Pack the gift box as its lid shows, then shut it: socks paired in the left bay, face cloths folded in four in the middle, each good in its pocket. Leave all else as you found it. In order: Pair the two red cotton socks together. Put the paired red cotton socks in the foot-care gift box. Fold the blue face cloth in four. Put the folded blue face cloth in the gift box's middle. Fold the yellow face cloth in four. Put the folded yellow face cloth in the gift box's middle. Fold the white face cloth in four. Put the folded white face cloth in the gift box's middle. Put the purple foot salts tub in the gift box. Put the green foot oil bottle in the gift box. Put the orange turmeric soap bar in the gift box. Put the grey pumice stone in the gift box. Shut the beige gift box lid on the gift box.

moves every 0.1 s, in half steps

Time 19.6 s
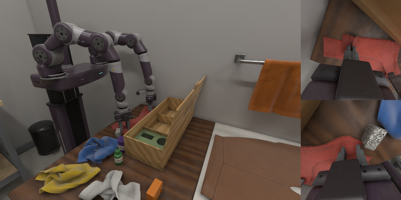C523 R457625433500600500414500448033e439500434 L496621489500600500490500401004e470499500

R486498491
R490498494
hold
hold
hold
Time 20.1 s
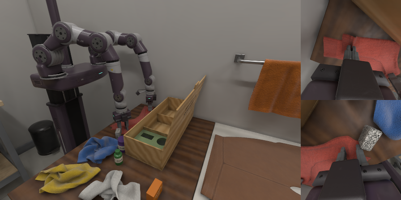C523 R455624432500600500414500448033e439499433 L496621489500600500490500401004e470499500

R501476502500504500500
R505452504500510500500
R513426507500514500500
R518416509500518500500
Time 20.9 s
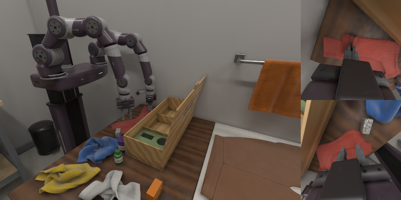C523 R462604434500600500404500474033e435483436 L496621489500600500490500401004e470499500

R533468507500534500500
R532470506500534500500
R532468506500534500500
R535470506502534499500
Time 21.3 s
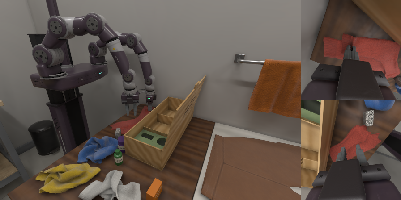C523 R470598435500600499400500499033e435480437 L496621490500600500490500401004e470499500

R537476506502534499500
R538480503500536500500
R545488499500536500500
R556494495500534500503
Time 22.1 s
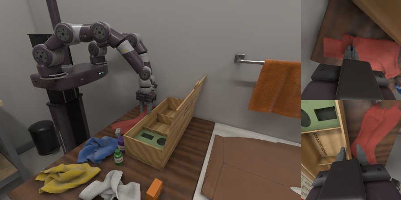C523 R490595435499600500411500545036e441489436 L496621489500600500490500401004e470499500

R514502497499510498500
hold
hold
R498498501
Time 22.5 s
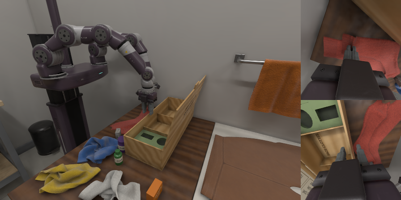C523 R493596434500600500413500550036e442491436 L496621490500600500490500401004e470499500

R500500500
R500508500
R499520498502500499496
R501534497
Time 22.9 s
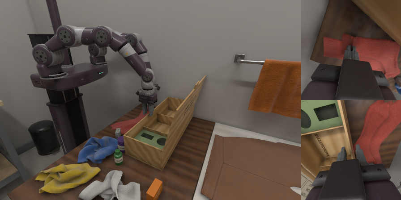C523 R493599434500600500413500550032e443493436 L496621490500600500490499401004e470499500

R503540496
R501534497
R499524498
hold
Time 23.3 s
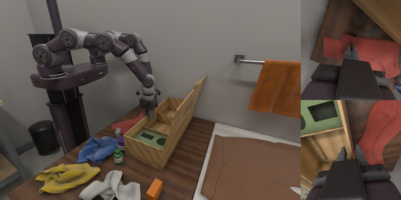C523 R494606433500600500413500550032e444499436 L496621489500600500490500401004e470499500

hold
R498498501
hold
R498498501500498500468
hold
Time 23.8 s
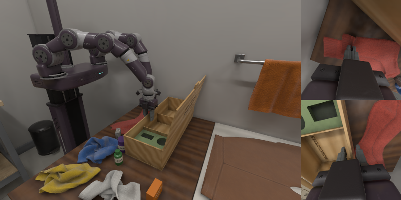C523 R494606434500600500413500550030e445500436 L496621490500600500490500401004e470499500

R497498499
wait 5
R501496497
R501494497
R501492497
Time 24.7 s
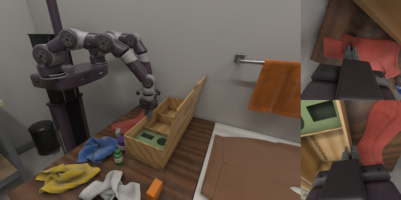C523 R494606434500600500413500550011e445500436 L496621490500600500490499401004e470499500

R501488497
R499486498
R499486498
R497488499
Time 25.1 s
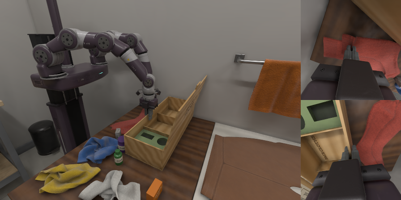C523 R494605433499600501413499549011e444499435 L496621489500600500490500401004e470499500

R498488501
R498490501
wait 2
R500494500
R503498496
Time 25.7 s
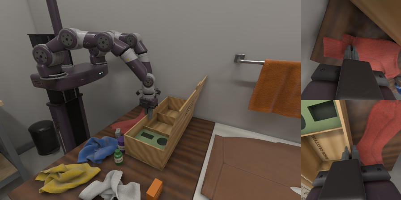C523 R494604433499600501413499549011e444498435 L496621489500600500490500401004e470499500

R506502495
R509504491
R512502489
R511500487
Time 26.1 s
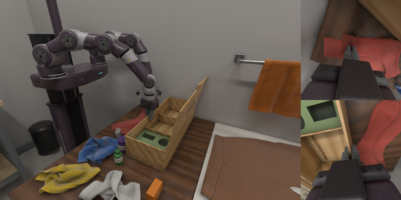C523 R496605432500600500413500549011e445501435 L496621490500600499490499401004e470499500

R512498489
R512496489
R512496489
R512496489
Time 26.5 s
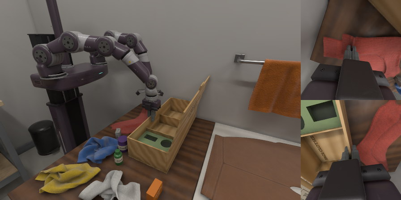C523 R498606430500600500413499549011e446504433 L496621489500600499490499401004e470499500

R511498487
R513498486
R511498490 L498498501503500501500
R507498492
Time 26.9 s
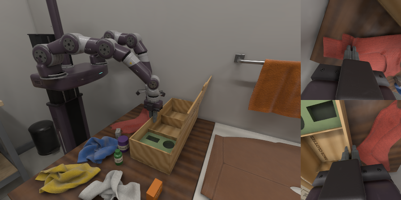C523 R501606428500600500413500549011e446506433 L496621489500600499490499401005e470499499

hold
L495500503
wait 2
R502496495
R505496493
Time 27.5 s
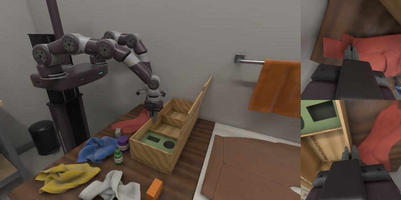C523 R501606428500600500413500549011e446506432 L496621489500600500490500401005e470499499

R508498489
R510498488
R510498488
R510498488
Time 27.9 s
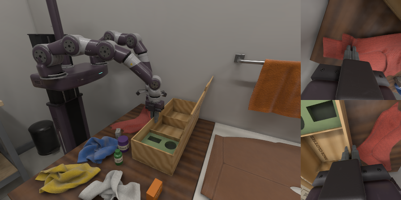C523 R503606427500600501413499549011e447508432 L496621489500600500490500401005e470499499

R510498488
R510498488
R511500487
R510500485
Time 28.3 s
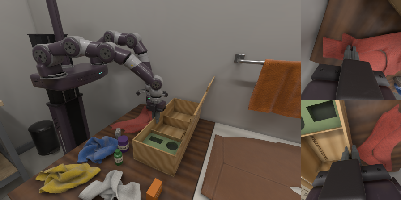C523 R505605426499600501413499548011e447511431 L497621489500600499490499401005e470499499

R509500486
R507500487
hold
hold
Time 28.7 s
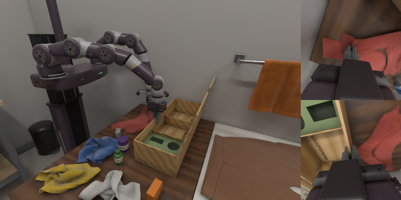C523 R506605425500600501412499548011e447512431 L497621489501600499490499401005e470499499

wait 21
R505500488
R506500486499504498500
R508502485
R508502485
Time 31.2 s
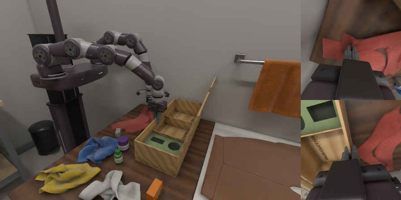C523 R506605425500600501413499549011e447513430 L497621489501600499490499401005e470499499

R508500485
R507502483
R509502482e507512492 Le502502499
R509502482e507508492
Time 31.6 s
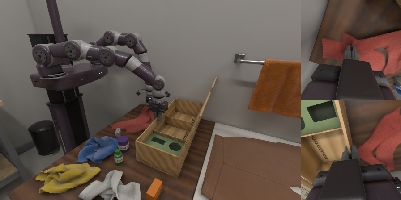C523 R508605424500600501413499549011e448514430 L497621488501600498490499401005e470499499

Re503510492
hold
R503502485
hold
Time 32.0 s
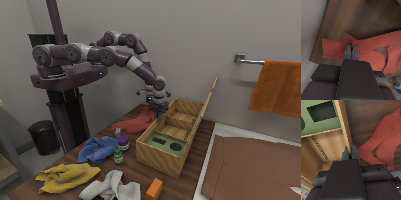C523 R508605424500600501413499549011e448514430 L497621488501600498490498401005e470499499

hold
L487502514
L485502519
L484502522
L484502522
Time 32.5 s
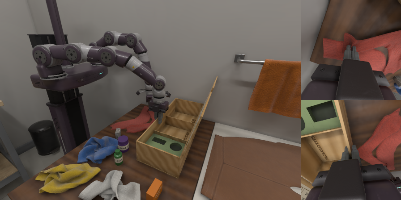C523 R508605424500600501413499549011e448514430 L497621489502600498490498401005e471499500

L483502523
L481502524
hold
hold
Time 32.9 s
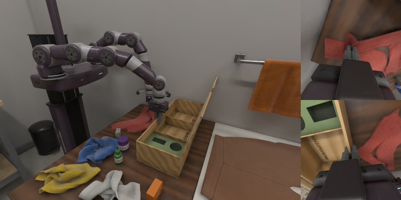C523 R508605424500600501413499549011e448514430 L497621490502600497489498401006e471498501

hold
hold
L482502521
L482502525
L479504529
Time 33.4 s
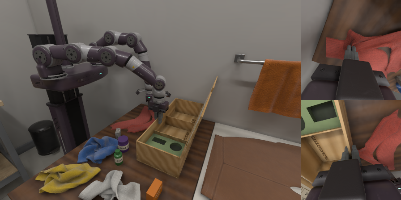C523 R508605424500600501413499549011e448514430 L496621492502600498489498401003e471498501

L482502525
L479502525
L480502526
L479504525
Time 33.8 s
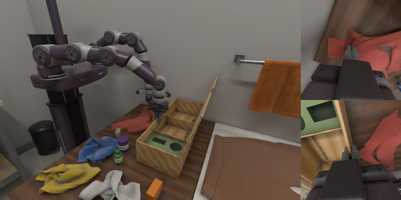C523 R508605424500600501413499549011e448514430 L496620493503600497489497401004e471498502

L480504522
hold
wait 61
L486502512
L490500503
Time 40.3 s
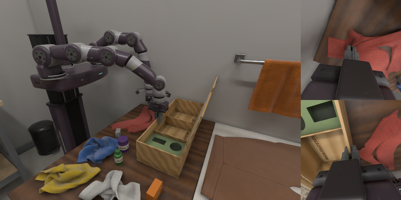C523 R508605424500600501413499549011e448514430 L496620493502600497489497401004e471498502

L495498496
L500498491
L505496484507500505500
L511496478507500505500
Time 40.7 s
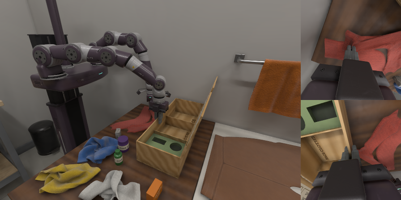C523 R508605424500600501413499549011e448514430 L498620490501600499490499401003e470499500

L512494476
L513494473
L512492471504498503500
L514492470
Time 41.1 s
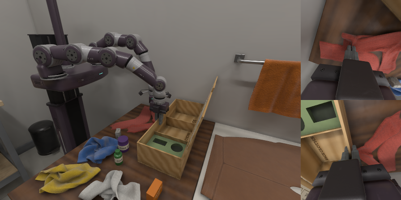C523 R509606422500600500413500549011e448515429 L502619483498600502490501401002e470501496

L516490469
L516492469
L514494475500500500500
L507496483
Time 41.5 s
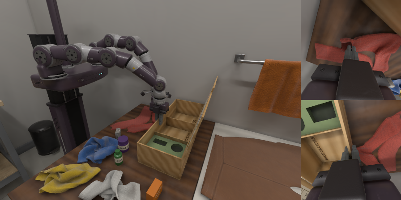C523 R509606422500600500413500549011e448515429 L505618477498600502490502400002e470503493

R497496499 L503496492
hold
hold
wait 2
R496498500500500500500
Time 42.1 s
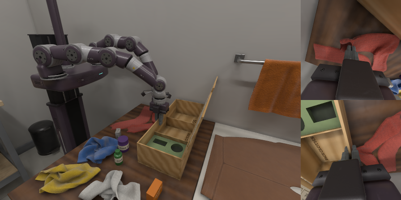C523 R509606422500600500413500549011e448515429 L506618476498600502490502401002e470503493

hold
hold
hold
R496498500500502500519
hold
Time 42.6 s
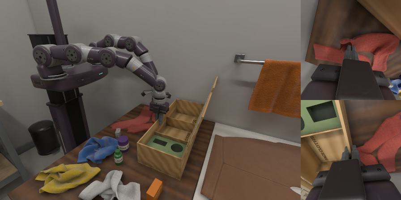C523 R509606422500600500412500547015e448515429 L506618476498600502490502401002e470503493

hold
hold
hold
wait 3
R496496500500504500500
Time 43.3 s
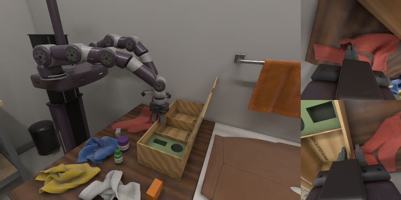C523 R509606422500600500413500548030e448515429 L506618476498600502490502401002e470503493

hold
R496498502499504498500
hold
R496498500500500500500
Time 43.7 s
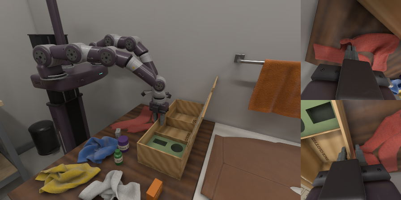C523 R509606422500600500414501551030e448514429 L506618476498600502490502401002e470503493

hold
R491496491
R486496478
R478496462500498500500
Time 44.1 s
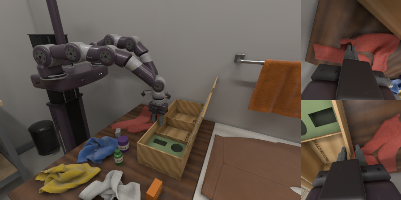C523 R507606420500600500414500550030e448513428 L506618476498600502490502401002e470503493

R471496450500496500500
R468496442
R467496441500498500500
R470496448500498500500
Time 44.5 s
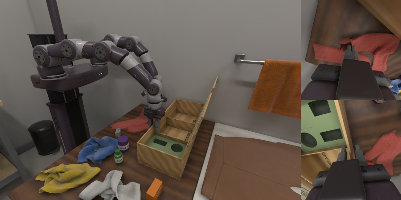C523 R502605408500600500413500548030e446508421 L506618476498600502490502401002e470503493

R478496462
R486496478500498500500
R492498493
hold
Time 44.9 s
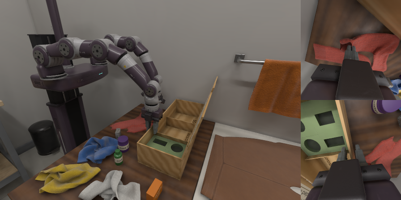C523 R499605403500600501412500547030e445506418 L506618476498600502490502401002e470503493

hold
hold
hold
R498498501498500501471
hold
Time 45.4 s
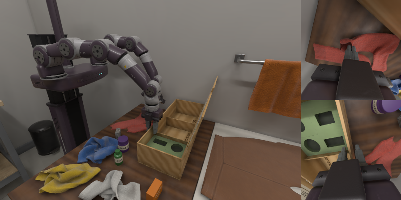C523 R499605403500600500412500547013e445506418 L506618476498600502490502401002e470503493

R498498501500500500500
hold
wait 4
L498488492500502500500
L498476483500506500500
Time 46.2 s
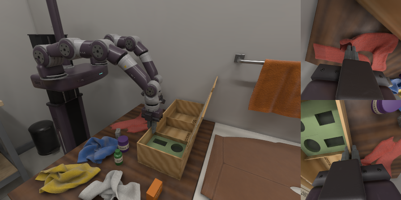C523 R499605403500600500412500547011e445506418 L506616475498600502489502401002e469503493

L497466472499510498500
L496460466499512498500
L495456464499512498500
L495454464497512499500
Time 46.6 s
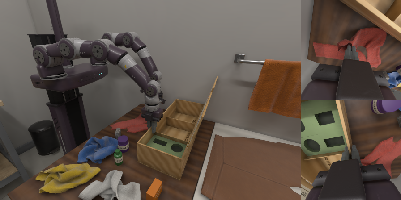C523 R499605403500600500412500547011e445507418 L505608468499600502481502402002e467498490

L495456464497512499500
L495458464497512499500
L493460461500514500500
L494460458500518500500
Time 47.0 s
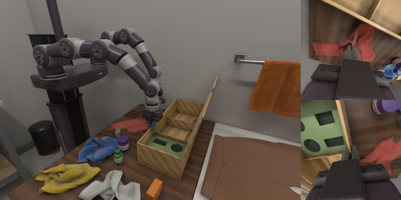C523 R499605403500600500412500547011e445507418 L505600460500600501471501404002e464492486

L492462459500520500500
L492464459500520500500
L491472466500516500500
L493482479498512501500
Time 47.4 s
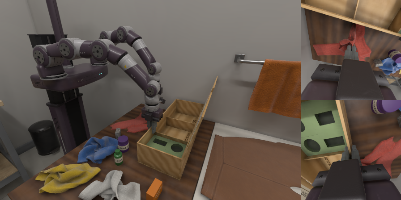C523 R499605403500600500412500547011e445507418 L503593452500600501459501409002e461490483

L496490488
L496496497500502500500
hold
hold
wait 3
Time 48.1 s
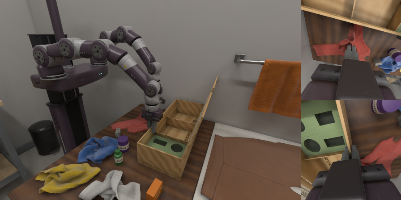C523 R499605403500600500412500547011e445506418 L503593451500600501458500409002e460490482

L500494500
L500488500
L500486500
L500486500
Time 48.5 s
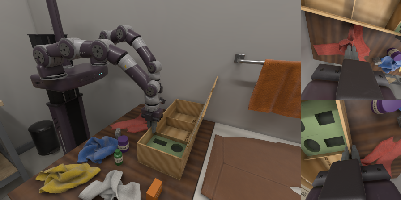C523 R499605403500600500412500547011e445506418 L503591451500600501458500409002e460489483

L500486500
L499486498
L497486499
L498486501
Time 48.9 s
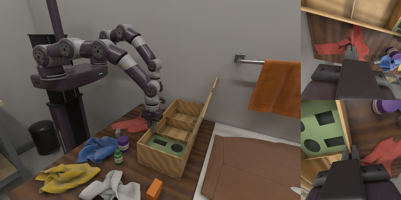C523 R499605403500600500412500547011e445506418 L504589450500600501458500409002e460488483

L498486501
L500486500
L500486500
L500484500
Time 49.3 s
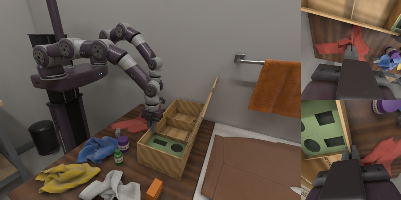C523 R499605403500600500412500547011e445506418 L504586450500600501458500409002e459486483

L498484501
L497484499
L497484499
L499484498
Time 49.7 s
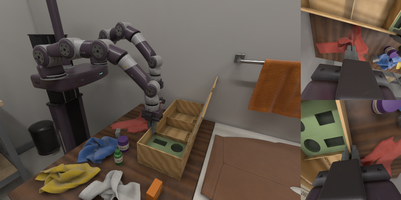C523 R499605403500600500412500547011e445506418 L504584450500600501458500409002e459485483

L500484500
L496502502
hold
hold
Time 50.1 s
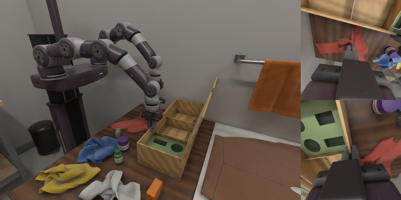C523 R499605403500600500412500547011e445506418 L504584450500600501458500409002e459485483

hold
hold
hold
hold
hold
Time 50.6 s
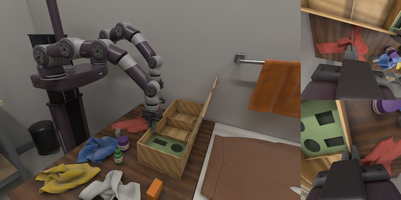C523 R499605403500600500412500547011e445506418 L504584450500600501458500409002e459485483

L496490502
L495486503
L495484503
L496484505
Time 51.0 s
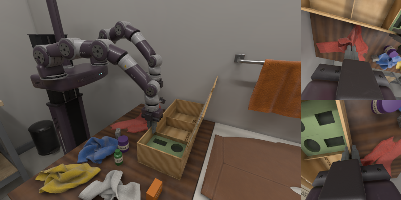C523 R499605403500600500412500547011e445506418 L504583450500600501458500409002e458484483

L496482505
L495484503
hold
L496494502
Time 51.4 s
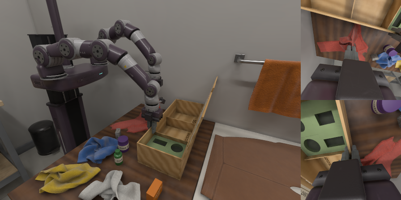C523 R499605403500600500412500547011e445506418 L503581450500600501458500409002e458482484

hold
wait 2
L496490502
L495486503
L493484504
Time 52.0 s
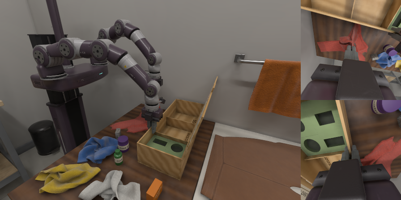C523 R499605403500600500412499547011e445506418 L503580450500600501458500409002e458482484

L495482503
L495482503
L496482505
L496484505
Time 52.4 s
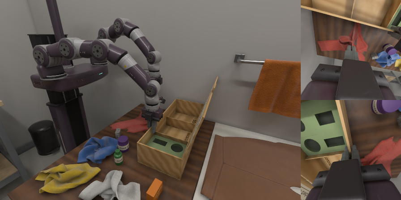C523 R499605403500600500412499547011e445506418 L503578451500600500458500409002e457480485

hold
hold
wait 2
L495488503
L495484503
